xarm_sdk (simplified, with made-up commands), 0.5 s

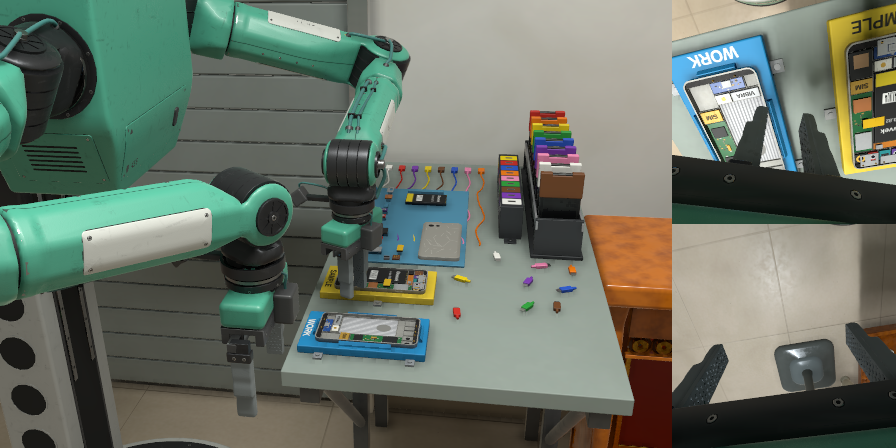R 394 -360 149, 0 0 -100, 0 100 0, 110. L 440 10 64, 0 0 -100, 39 92 0, 30. Base. Camera 626 -1063 666, -18 89 -41, 98 18 -3
right.set_servo_cartesian([394.4, -359.9, 148.6, 180.0, -0.1, -180.0])
right.set_gripper_position(850)
left.set_servo_cartesian([439.6, 9.5, 63.9, -179.8, -0.1, 157.1])
left.set_gripper_position(231)
base.move(0.0, 0.0, 0.0)

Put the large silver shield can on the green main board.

right.set_servo_cartesian([394.4, -360.2, 148.6, 180.1, -0.2, -180.0])
left.set_servo_cartesian([441.2, 145.2, 65.0, -179.9, -0.3, 118.8])
